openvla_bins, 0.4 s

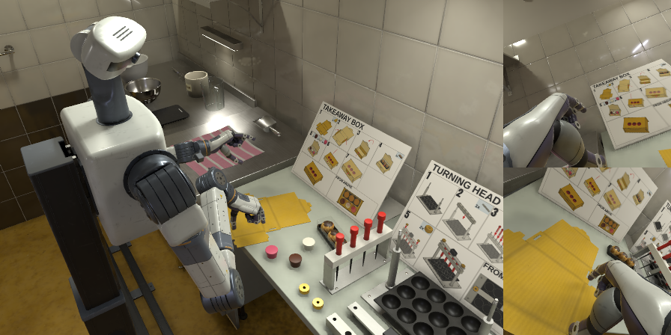R -9 181 1373, 5 83 55, 97 -18 17, 56, tips 15 -2 124, 15 95 125, 6 44 75, -10 40 66, -21 39 59. L -21 -64 1543, 83 39 40, -47 88 11, 57, tips 15 2 124, 15 -96 126, 6 -44 74, -10 -40 66, -21 -39 59. Base. Camera 953, -6 -83 -55

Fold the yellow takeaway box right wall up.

129 142 138 128 128 128 149 128 128 128 128 128 128 128 128 128 128 128 128 128 128 128 128 128 128 128 128 128 151 128 128 128 128 128 128 128 128 128 128 128 128 128 128 128 128 128 128
